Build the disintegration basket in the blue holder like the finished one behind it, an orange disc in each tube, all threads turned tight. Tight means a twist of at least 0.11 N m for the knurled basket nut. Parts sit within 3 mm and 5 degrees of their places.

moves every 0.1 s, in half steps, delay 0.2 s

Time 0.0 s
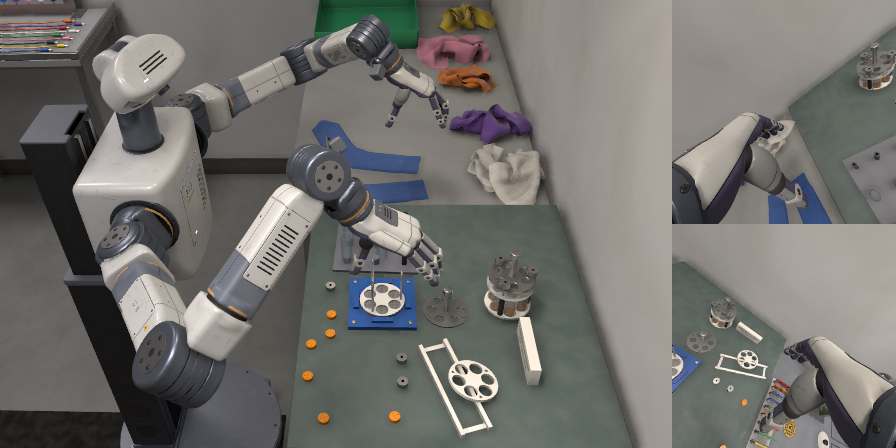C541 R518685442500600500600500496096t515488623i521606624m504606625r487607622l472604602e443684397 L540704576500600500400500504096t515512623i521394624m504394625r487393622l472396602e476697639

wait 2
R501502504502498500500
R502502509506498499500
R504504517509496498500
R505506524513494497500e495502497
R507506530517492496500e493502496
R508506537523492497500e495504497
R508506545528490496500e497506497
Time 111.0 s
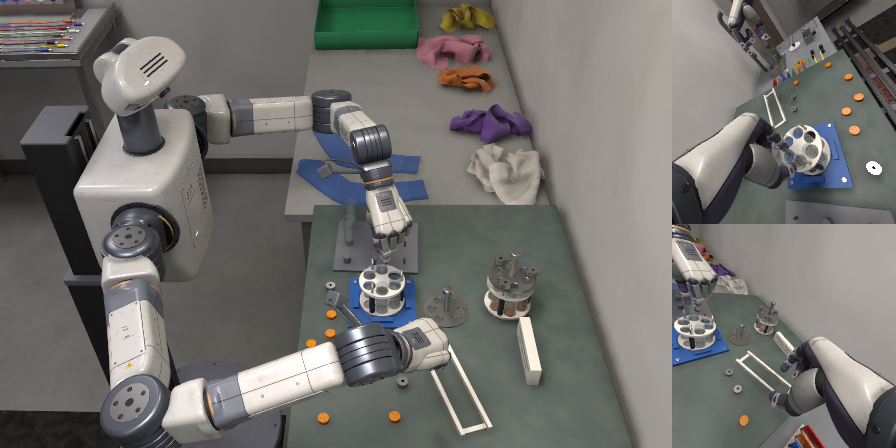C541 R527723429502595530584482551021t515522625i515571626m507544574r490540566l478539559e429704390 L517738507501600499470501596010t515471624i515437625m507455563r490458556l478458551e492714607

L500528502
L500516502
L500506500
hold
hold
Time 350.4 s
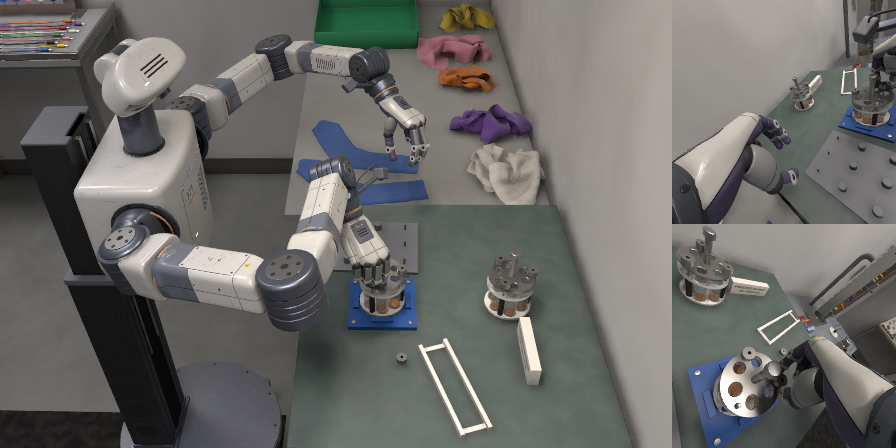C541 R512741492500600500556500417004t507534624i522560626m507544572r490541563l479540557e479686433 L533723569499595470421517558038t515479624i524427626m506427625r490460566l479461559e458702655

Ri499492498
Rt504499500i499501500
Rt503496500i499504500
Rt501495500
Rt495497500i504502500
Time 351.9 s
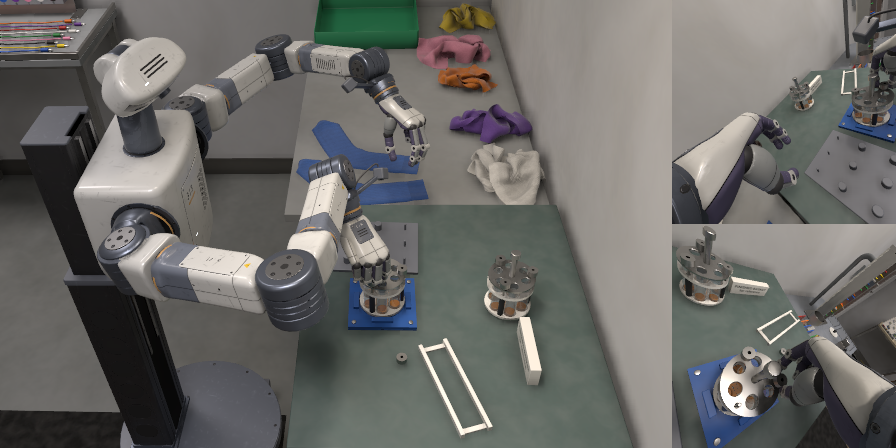C541 R512740492500600500555500417000t504537624i527557626m507544572r490541563l479540557e479686433 L533723569499595470421517558038t515479624i524427626m506427625r490460566l479461559e458702655

Rt509504498i495495497
Rt510505498i494495497
Rt511506498i495494498
Rt510507498i496493498
hold
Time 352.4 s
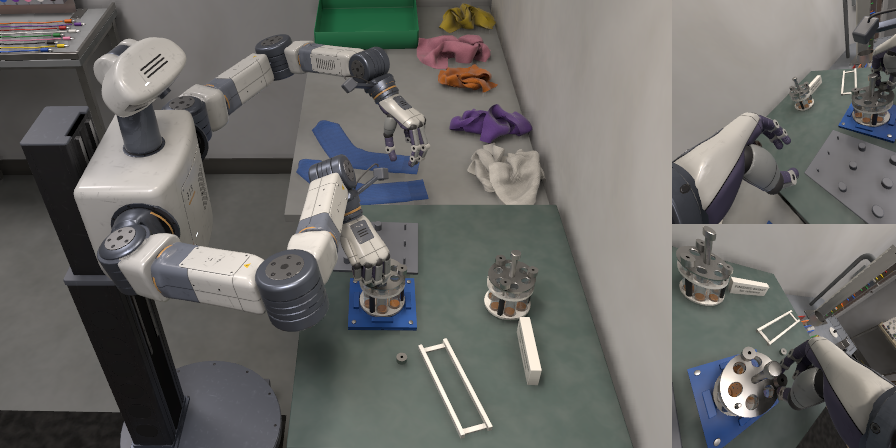C541 R512741492500600500556500417004t508533624i521561625m507544572r490541563l479540557e479686433 L533723569499595470421517558038t515479624i524427626m506427625r490460566l479461559e458702655

Rt504499500i498500500
Rt503496500i499503500
Rt502495500i499504500
Rt498497499i502503499
Rt491500500i507500500
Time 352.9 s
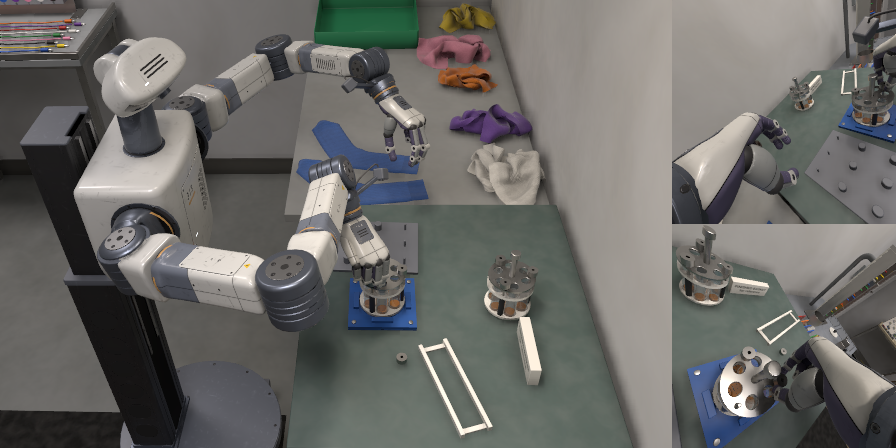C541 R512741492500600500556500417009t516530624i515564626m507544572r490541563l479540557e479686433 L533723569499595470421517558038t515479624i524427626m506427625r490460566l479461559e458702655

Rt486504500i512496500
Rt486507500i512494500
Rt493507499i507493499
Rt501508500i500492499
Rt506509499i495491498
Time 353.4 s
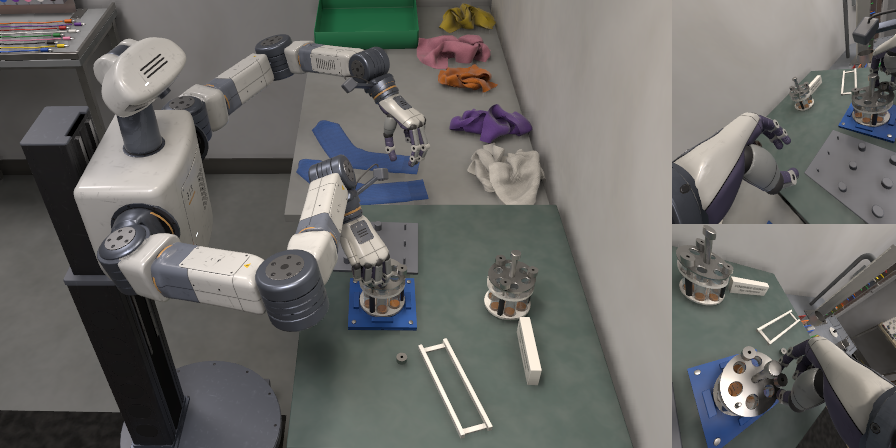C541 R512741492500600500556500417008t503531624i527563626m507544572r490541563l479540557e479686433 L533723569499595470421517558038t515479624i524427626m506427625r490460566l479461559e458702655

Rt507508499i494492498
Rt507505499i496495498
Rt507504499i496495498
Rt508504499i496495498
Rt509504499i495495498
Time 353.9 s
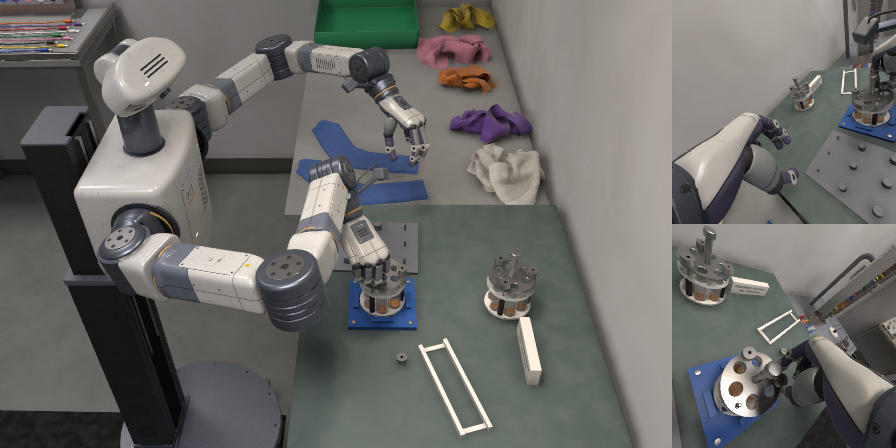C541 R512741492500600500556500417000t504536624i526557625m507544572r490541563l479540557e479686433 L533723569499595470421517558038t515479624i524427626m506427625r490460566l479461559e458702655

Rt510505499i495495498
Rt511506498i495494497
Ri495493497
Rt509508497
Ri499491498
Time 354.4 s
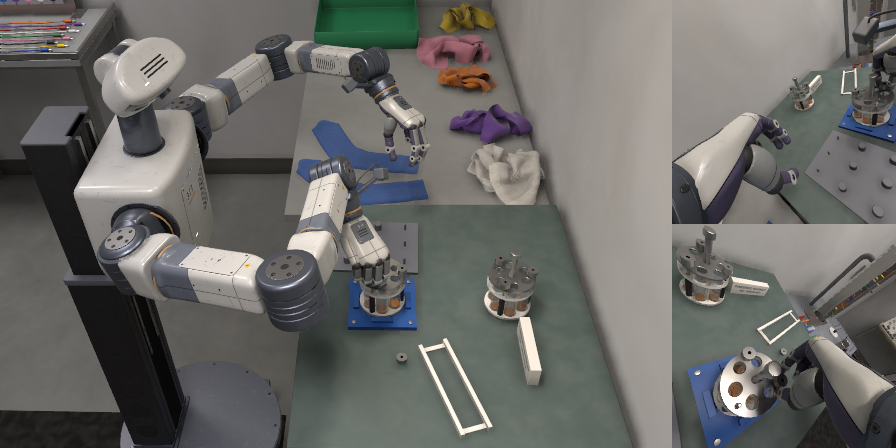C541 R512741492500600500556500417006t511532624i519562626m507544572r490541563l479540557e479686433 L533723569499595470421517558038t515479624i524427626m506427625r490460566l479461559e458702655

Rt502498500i499502500
Rt501495500i499504500
Rt499496500i500504500
Rt494498500i506502500
Rt488502500i511498500
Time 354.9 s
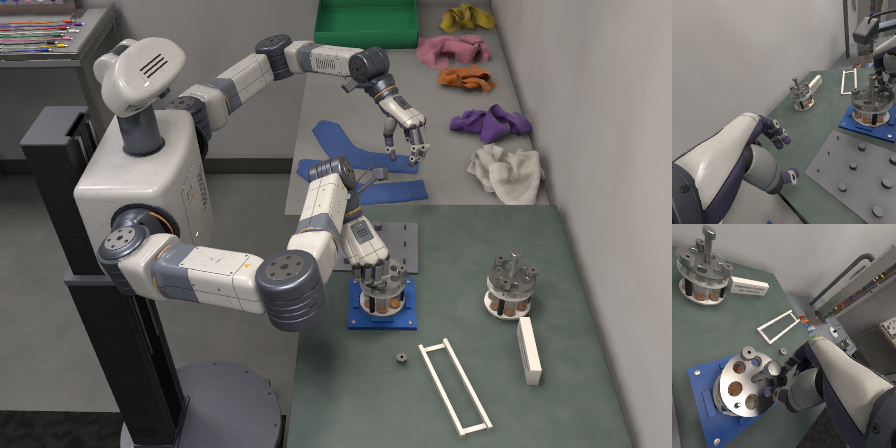C541 R512741492500600500556500417011t516529624i515565626m507544572r490541563l479540557e479686433 L533723569499595470421517558038t515479624i524427626m506427625r490460566l479461559e458702655

Rt486506500i513494500
Rt490507500i509493500
Rt497508499i502493499
Rt504509499i496491498
Rt507509499i494491498
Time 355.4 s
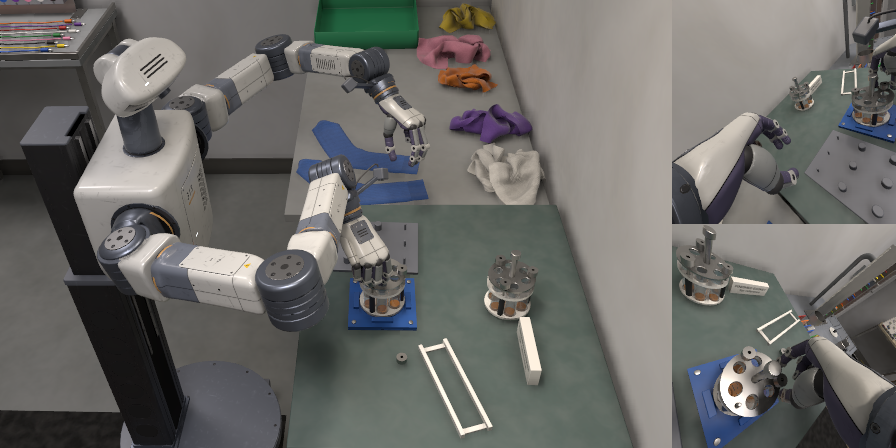C541 R512741492500600500556500417003t501534624i529559626m507544572r490541563l479540557e479686433 L533723569499595470421517558038t515479624i524427626m506427625r490460566l479461559e458702655

Rt508505500i496494499
Ri497495498
Rt508504499i497496498
Rt509504498i496496497
Rt509505498i494495497
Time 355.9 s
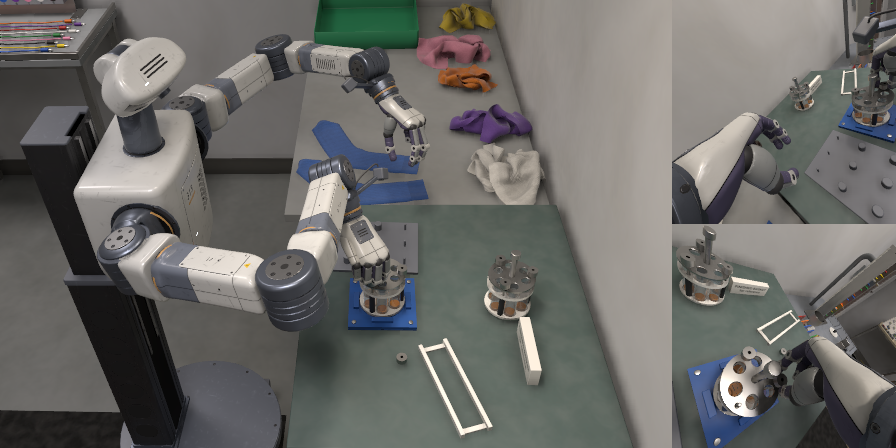C541 R512741492500600500556500417000t504536624i525557626m507544572r490541563l479540557e479686433 L533723569499595470421517558038t515479624i524427626m506427625r490460566l479461559e458702655

Rt509505498i494495498
Rt509506498i495494498
Rt509507498i497493498
hold
Rt503499500i498501500
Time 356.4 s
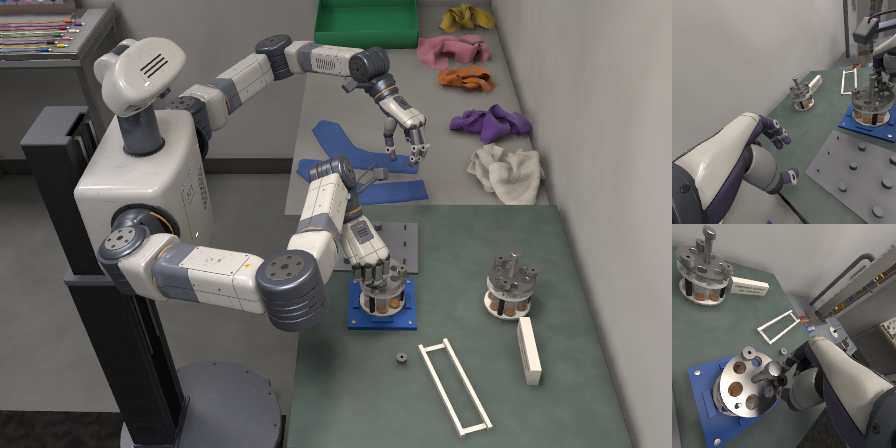C541 R512741492500600500556500417006t512532624i517562626m507544572r490541563l479540557e479686433 L533723569499595470421517558038t515479624i524427626m506427625r490460566l479461559e458702655

Rt502496500i498504500
Rt501495500i499504500
Rt497497500i503503500
Rt490500500i509500500
Rt486505500i513496500
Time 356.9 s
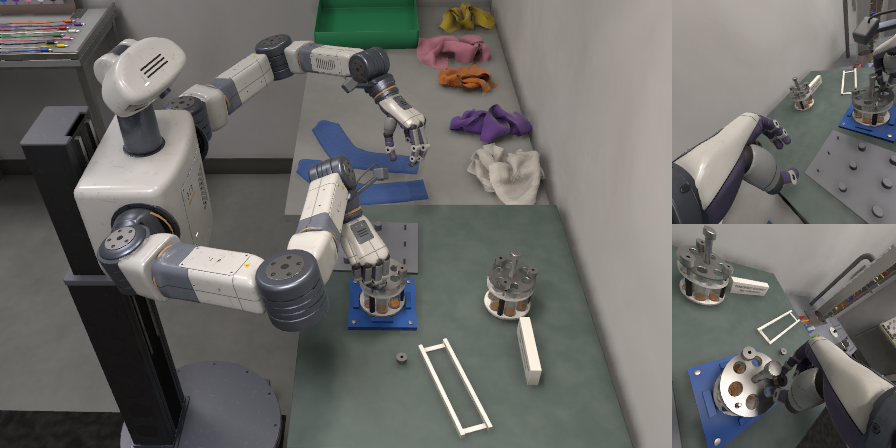C541 R512741492500600500556500417012t516528624i515565626m507544572r490541563l479540557e479686433 L533723569499595470421517558038t515479624i524427626m506427625r490460566l479461559e458702655

Rt487507499i511493499
Rt495508499i505493499
Rt502508499i498492498
Rt507509499i495491498
Rt508506500
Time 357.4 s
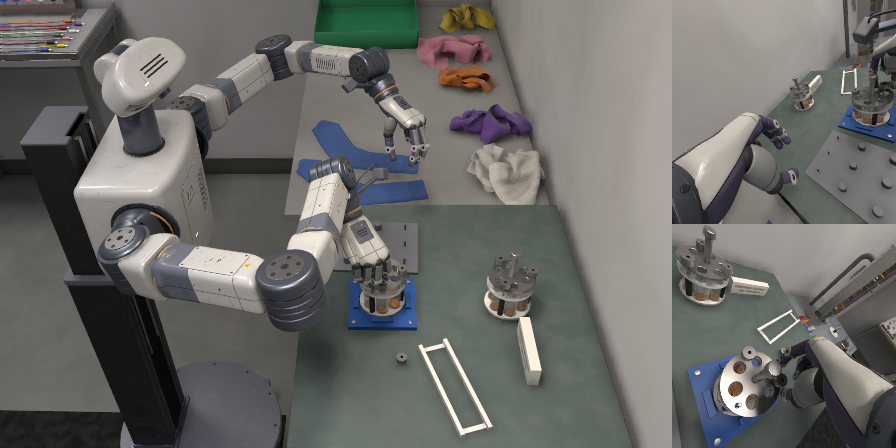C541 R512741492500600500556500417002t501535624i529559625m507544572r490541563l479540557e479686433 L533723569499595470421517558038t515479624i524427626m506427625r490460566l479461559e458702655

Rt507504500i497495499
Rt507504499i496495498
Rt508504499i495495498
Rt509504499i495495498
Rt510505498i495495497
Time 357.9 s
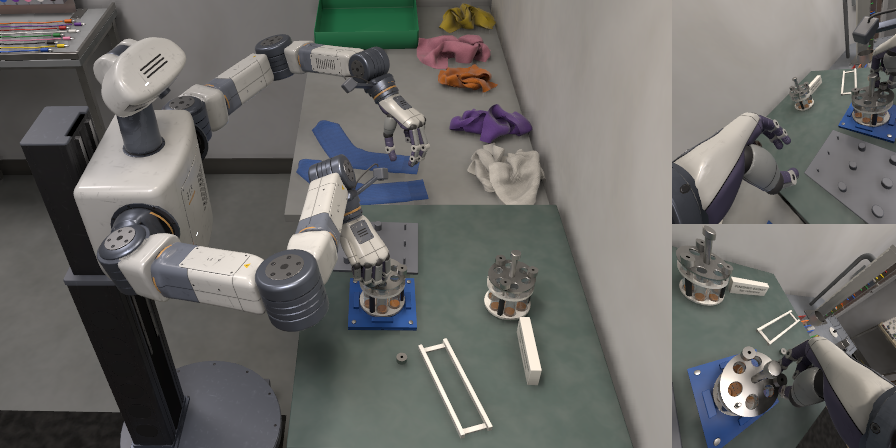C541 R512741492500600500556500417001t505535624i524558625m507544572r490541563l479540557e479686433 L533723569499595470421517558038t515479624i524427626m506427625r490460566l479461559e458702655

Rt511506498i495494498
Rt510507498i495493498
Rt508508498
Rt504500500i498500500
Rt503497499i499502499
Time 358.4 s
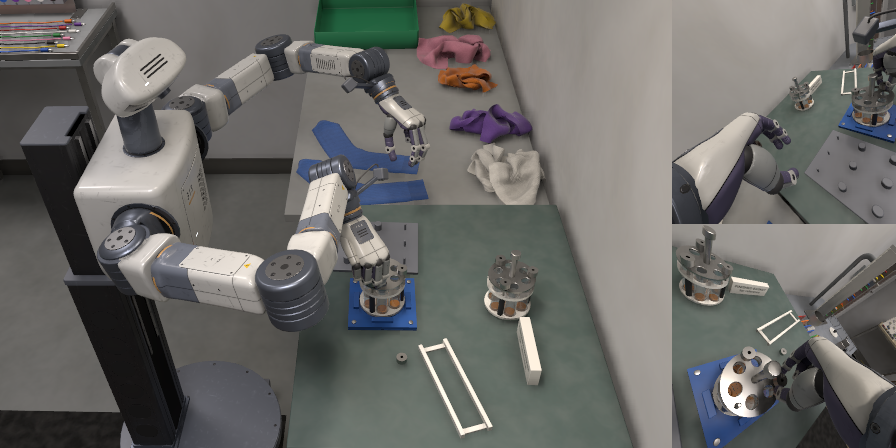C541 R512741492500600500556500417007t514532624i516562626m507544572r490541563l479540557e479686433 L533723569499595470421517558038t515479624i524427626m506427625r490460566l479461559e458702655

Rt502495499i499504499
Rt499496499i501503499
Rt492498500i506501500
Rt487503500i512497500
Rt486507500i513494500
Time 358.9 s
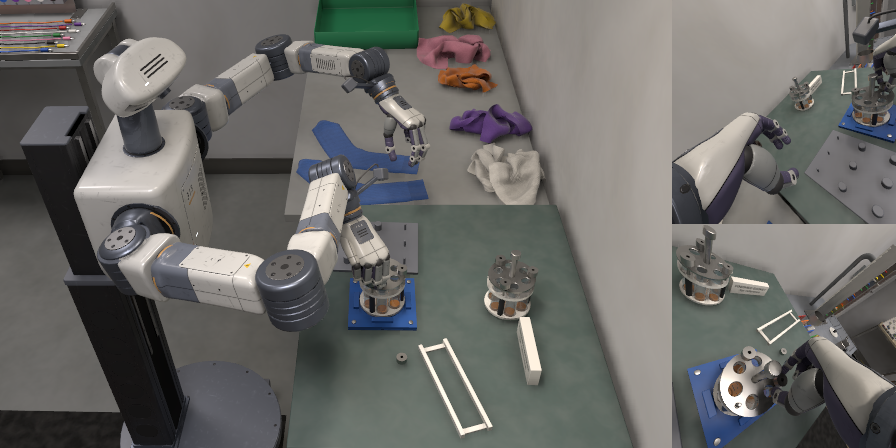C541 R512741492500600500556500417013t515527623i516566625m507544572r490541563l479540557e479686433 L533723569499595470421517558038t515479624i524427626m506427625r490460566l479461559e458702655

Rt492508500i508493500
Rt499508500i501492499
Rt506509500i496491499
Rt507509499i494491498
Rt507505500i496494499
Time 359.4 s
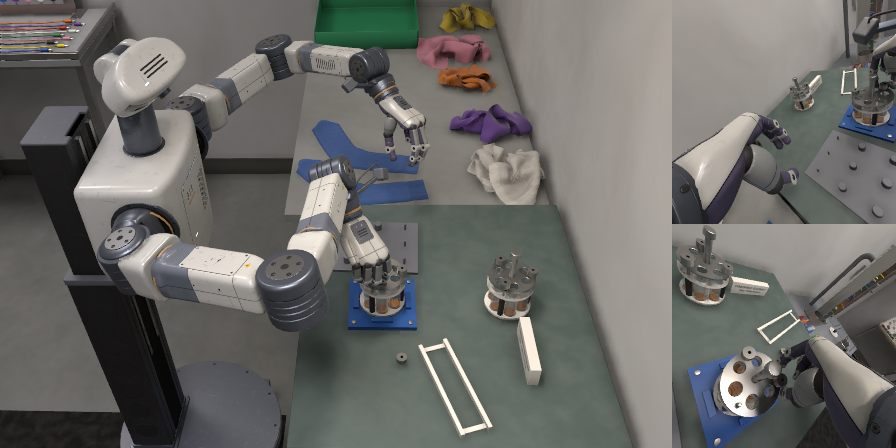C541 R512741492500600500556500417000t502536624i528557625m507544572r490541563l479540557e479686433 L533723569499595470421517558038t515479624i524427626m506427625r490460566l479461559e458702655

Rt507504499i496495498
Rt508504499i496495498
Rt509504498i495495497
Rt510505498i495495497
Rt511506498i495494497
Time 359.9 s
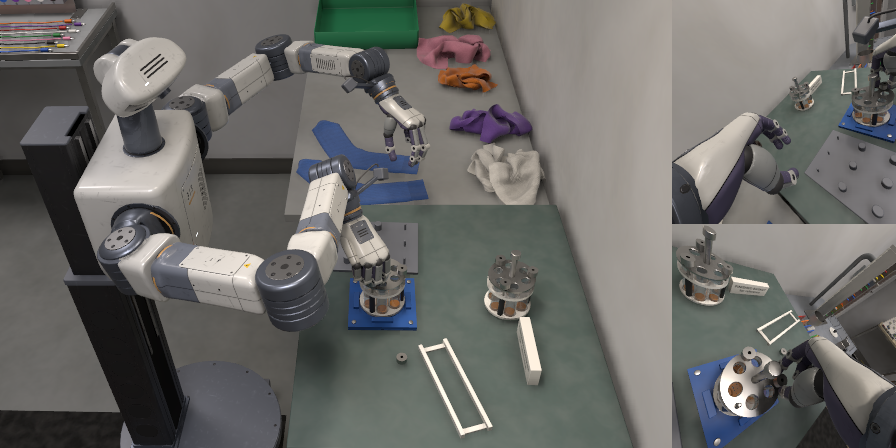C541 R512741492500600500556500417001t505535624i524559626m507544572r490541563l479540557e479686433 L533723569499595470421517558038t515479624i524427626m506427625r490460566l479461559e458702655

Rt510507498i495493498
Rt509508498
hold
Rt503499499i499501499
Rt502496499i499504499
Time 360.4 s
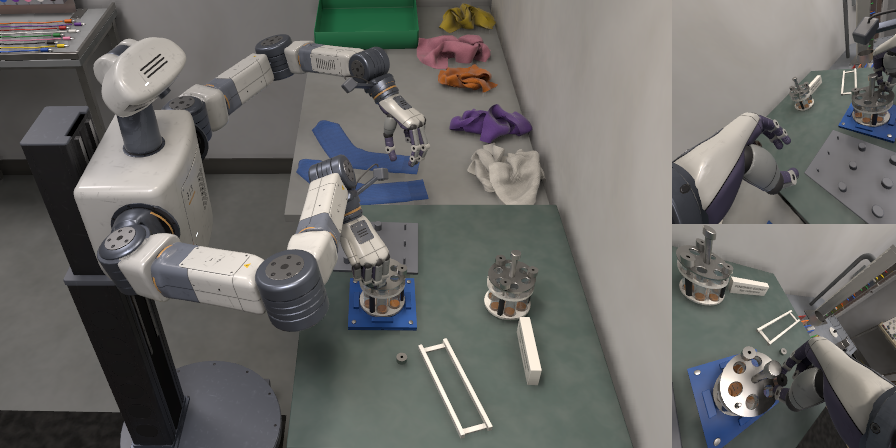C541 R512741492500600500556500417007t515532624i516562626m507544572r490541563l479540557e479686433 L533723569499595470421517558038t515479624i524427626m506427625r490460566l479461559e458702655

Rt500496499
Rt495497500i504502500
Rt488501500i509499500
Rt486505500i513495500
Rt489508500i510493500
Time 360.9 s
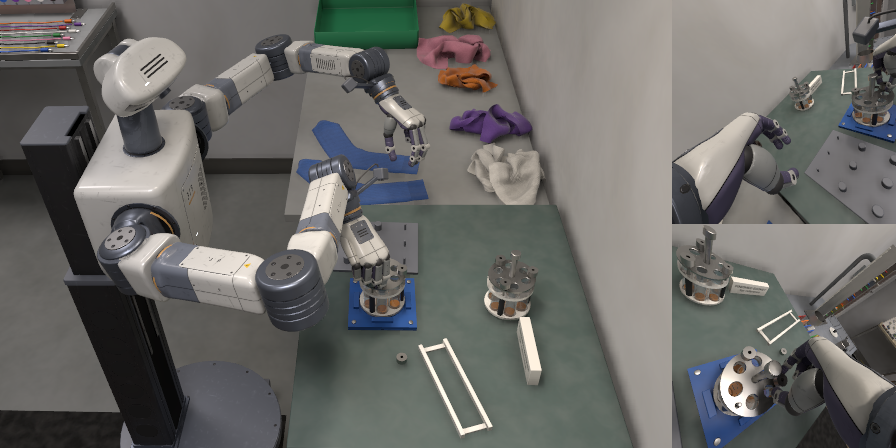C541 R512741492500600500556500417013t514527623i518566625m507544572r490541563l479540557e479686433 L533723569499595470421517558038t515479624i524427626m506427625r490460566l479461559e458702655

Rt496508500i504493499
Rt503509500i497492499
Rt507509499i495491498
Rt508505500i496494499
hold
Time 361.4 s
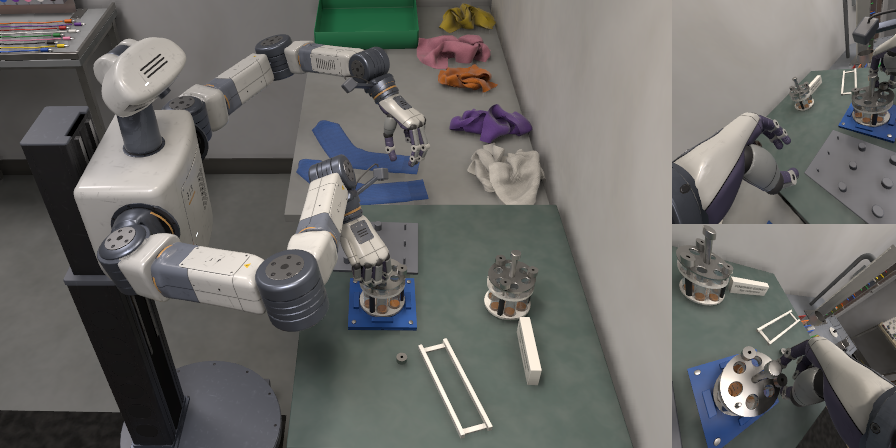C541 R512741492500600500556500417000t502537624i527557625m507544572r490541563l479540557e479686433 L533723569499595470421517558038t515479624i524427626m506427625r490460566l479461559e458702655

Rt508504499i496496498
Rt508504499i495496498
Rt509504498i494495497
Rt510505498i495495498
Rt510506498i495494498
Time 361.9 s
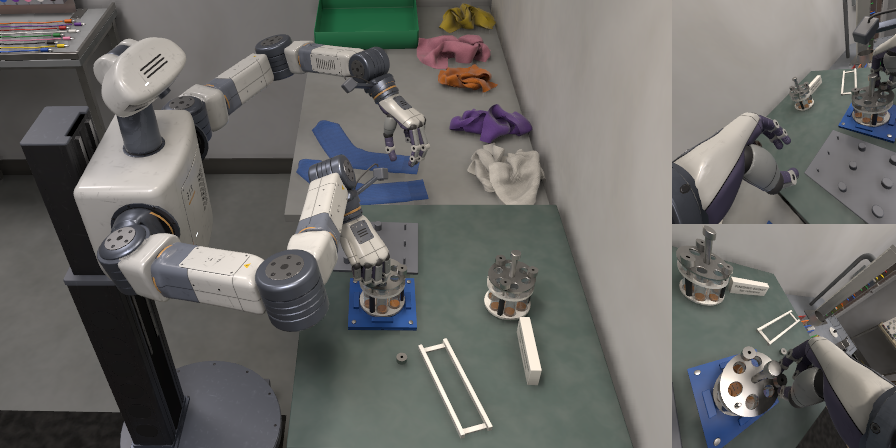C541 R512741492500600500556500417002t506535624i523559626m507544572r490541563l479540557e479686433 L533723569499595470421517558038t515479624i524427626m506427625r490460566l479461559e458702655

Rt509507498i496493498
hold
Rt503499500i498501500
Rt502496500i499503500
Rt502495500i500505500
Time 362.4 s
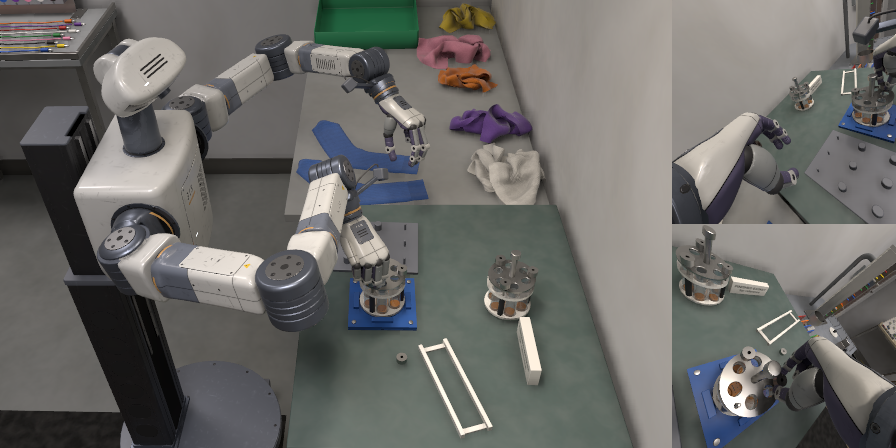C541 R512741492500600500556500417006t515532624i515562626m507544572r490541563l479540557e479686433 L533723569499595470421517558038t515479624i524427626m506427625r490460566l479461559e458702655

Rt498496499i502503499
Rt491500499i507501499
Rt486504500i512496500
Rt486507500i512494500
Rt493508500i507493500
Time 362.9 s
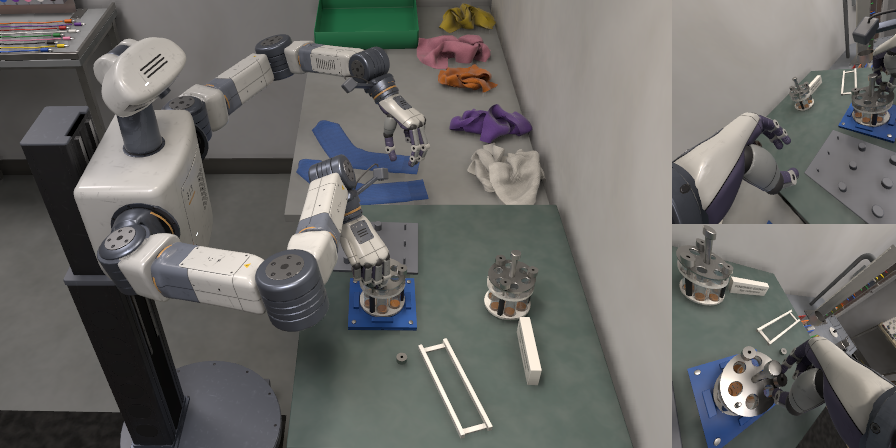C541 R512741492500600500556500417012t510528624i520566625m507544572r490541563l479540557e479686433 L533723569499595470421517558038t515479624i524427626m506427625r490460566l479461559e458702655

Rt501508499i500492499
Rt507509499i496491498
Rt508508499i495491498
Rt507504500i496495499
Rt507504499i496495498
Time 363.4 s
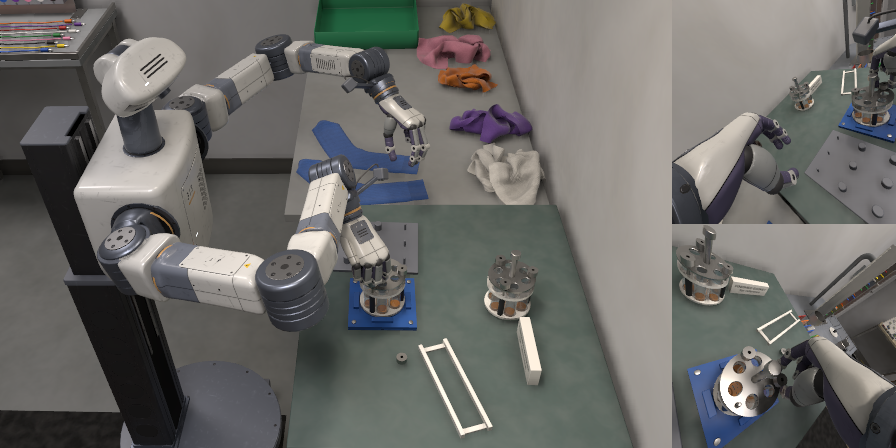C541 R512741492500600500556500417000t503537624i527556625m507544572r490541563l479540557e479686433 L533723569499595470421517558038t515479624i524427626m506427625r490460566l479461559e458702655

Rt508504499i495496498
Rt509504499i495496498
Rt510504499i495495498
Rt511505498i495494497
Ri495493497
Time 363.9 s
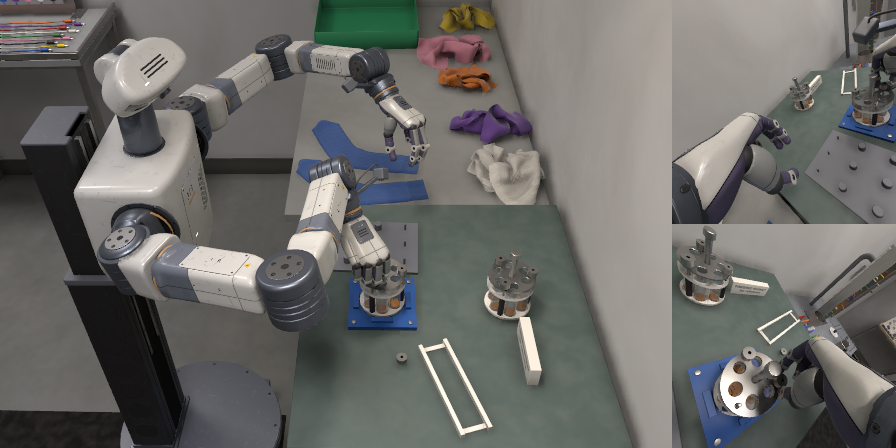C541 R512741492500600500556500417003t507534624i522560626m507544572r490541563l479540557e479686433 L533723569499595470421517558038t515479624i524427626m506427625r490460566l479461559e458702655

Rt509508497
hold
Rt504498500i499502500
Rt503495500i499505500
Rt501495500
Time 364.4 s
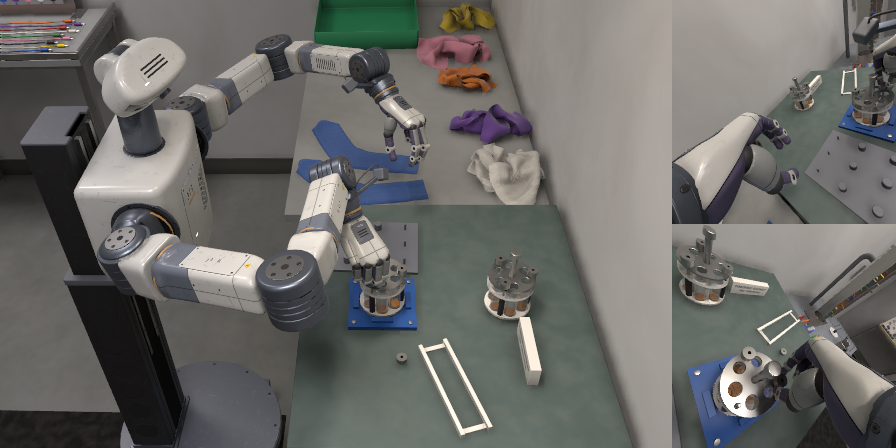C541 R512741492500600500556500417006t514532624i516562625m507544572r490541563l479540557e479686433 L533723569499595470421517558038t515479624i524427626m506427625r490460566l479461559e458702655

Rt494498500i505502500
Rt488502500i511498500
Rt485506500i513494500
Rt490507500i509493500
Rt498508500i502493499
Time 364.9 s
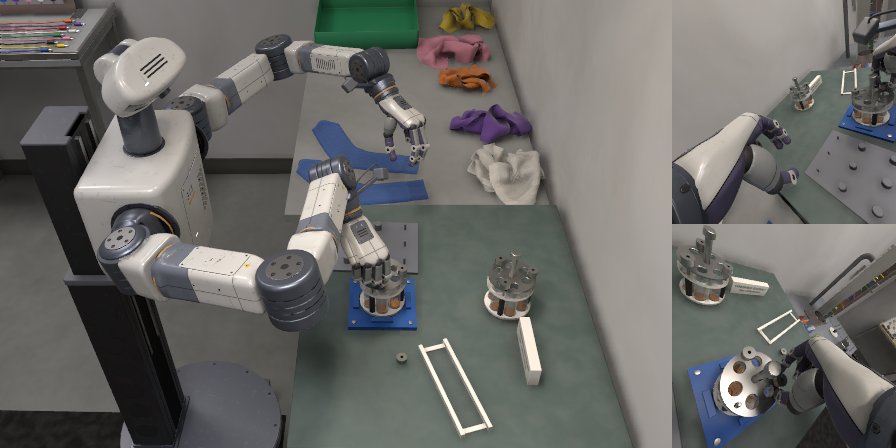C541 R512741492500600500556500417011t508529624i523565626m507544572r490541563l479540557e479686433 L533723569499595470421517558038t515479624i524427626m506427625r490460566l479461559e458702655

Rt505509499i497491498
Rt508509499i495491498
Rt507505500i496494499
Rt507504499i496495498
Rt508504499i496495498
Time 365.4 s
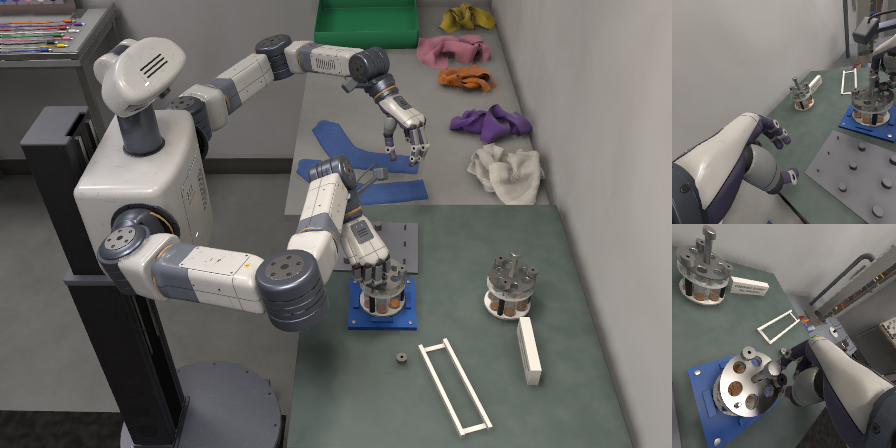C541 R512741492500600500555500417000t504537624i527557626m507544572r490541563l479540557e479686433 L533723569499595470421517558038t515479624i524427626m506427625r490460566l479461559e458702655

R500502500i495496498
Rt510504499i495496498
Rt510505498i494495497
Rt511506498i495494498
Rt510507498i496493498
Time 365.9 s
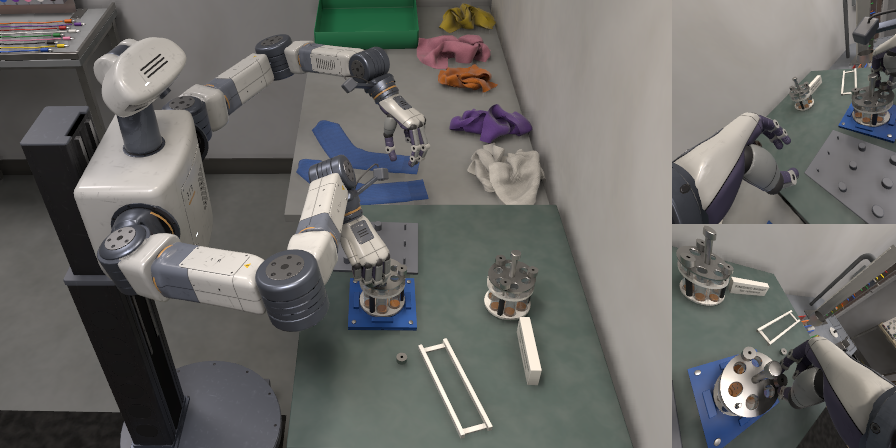C541 R512741492500600500556500417004t508534624i521560626m507544572r490541563l479540557e479686433 L533723569499595470421517558038t515479624i524427626m506427625r490460566l479461559e458702655

Rt509508498
Rt505499500i498501500
Rt504495500i498504500
Ri499504500
Rt497497499i503503499
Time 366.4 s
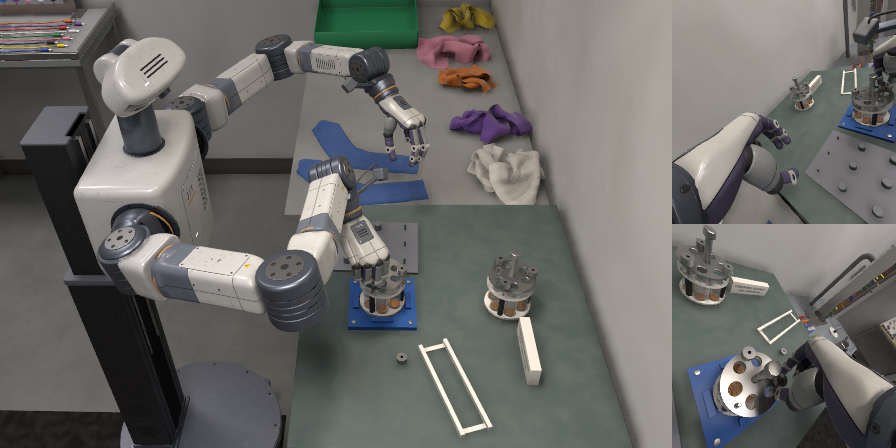C541 R512741492500600500556500417008t515531624i516563626m507544572r490541563l479540557e479686433 L533723569499595470421517558038t515479624i524427626m506427625r490460566l479461559e458702655

Rt490500500i509500500
Rt486504500i513496500
Rt487507500i511494500
Rt494508500i505493499
Rt502509499i498492498
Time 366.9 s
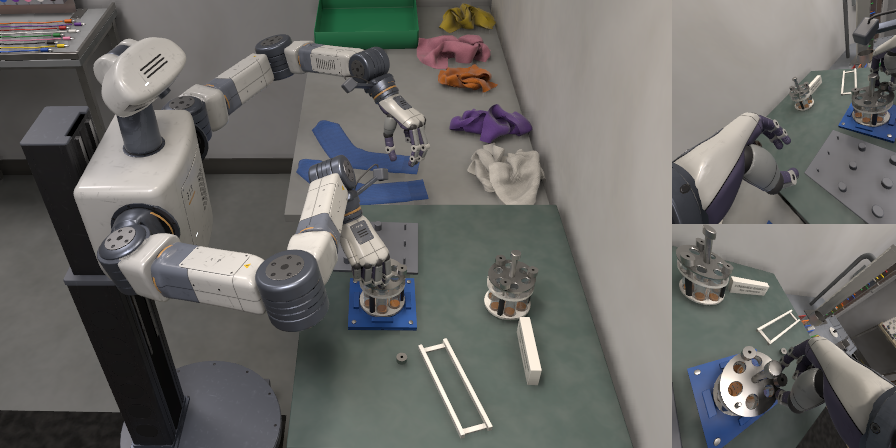C541 R512741492500600500556500417010t505530624i526564626m507544572r490541563l479540557e479686433 L533723569499595470421517558038t515479624i524427626m506427625r490460566l479461559e458702655

Rt507509499i495491498
Rt508506500
Rt507504500
Rt507504499i496495498
Rt508504499i495496498
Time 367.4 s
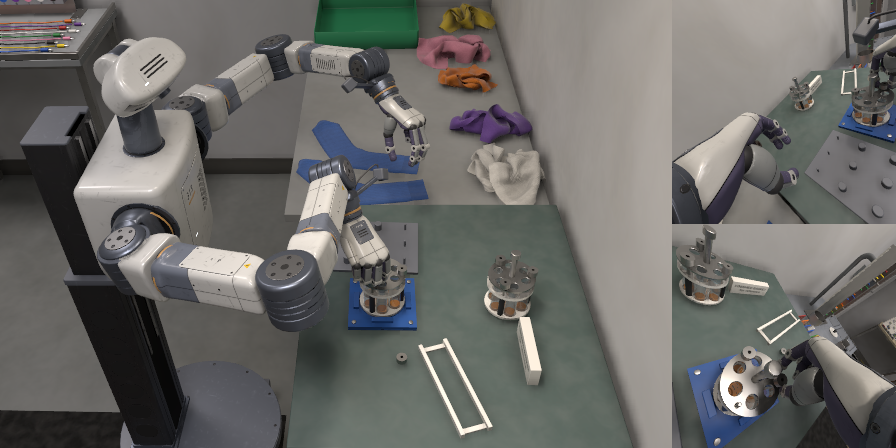C541 R512741492500600500556500417000t504537624i526557625m507544572r490541563l479540557e479686433 L533723569499595470421517558038t515479624i524427626m506427625r490460566l479461559e458702655

Rt510504498i495496498
Rt511504498i495495498
Rt512505498i495495498
Rt511506498i495494498
Rt510507498
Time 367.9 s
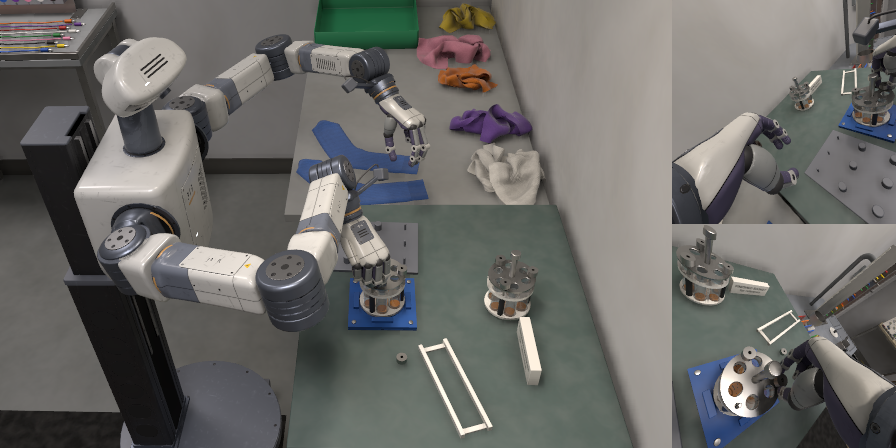C541 R512741492500600500556500417004t507534623i521560626m507544572r490541563l479540557e479686433 L533723569499595470421517558038t515479624i524427626m506427625r490460566l479461559e458702655

Rt506499500i497501500
Rt505497500i498503500
Rt504495500i499505500
Rt500496500i501503500
Rt492499500i506501500
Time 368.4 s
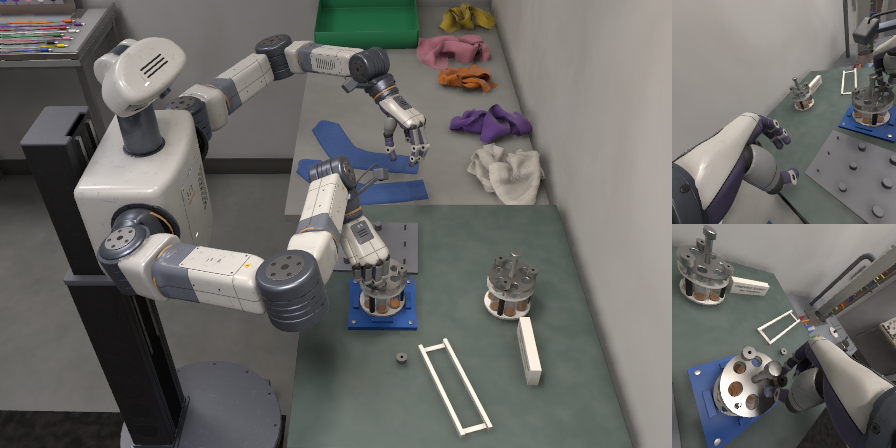C541 R512741492500600500556500417009t516530624i515564626m507544572r490541563l479540557e479686433 L533723569499595470421517558038t515479624i524427626m506427625r490460566l479461559e458702655

Rt487503500i512497500
Rt486507500i513494500
Rt492508500i508493499
Rt499508500i501493499
Rt505509499i495491498
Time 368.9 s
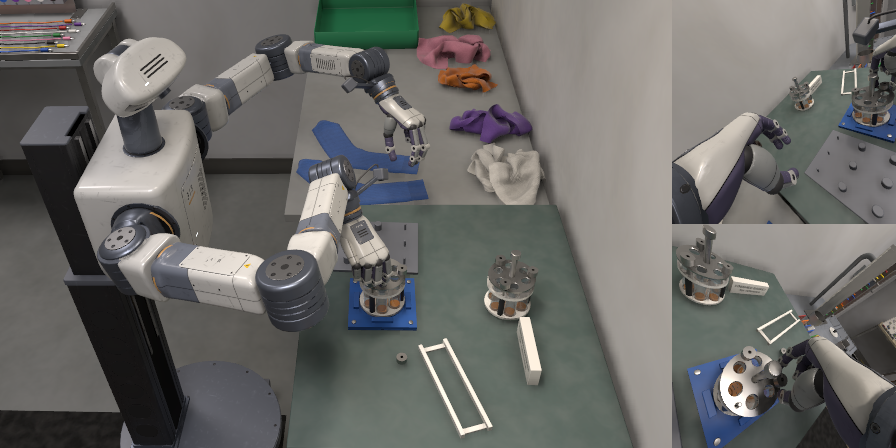C541 R512741492500600500556500417005t501533624i529561626m507544572r490541563l479540557e479686433 L533723569499595470421517558038t515479624i524427626m506427625r490460566l479461559e458702655

Rt507509499i494491498
Rt507505500i496495499
Rt508504499
Ri497496498
Rt509504498i495496497
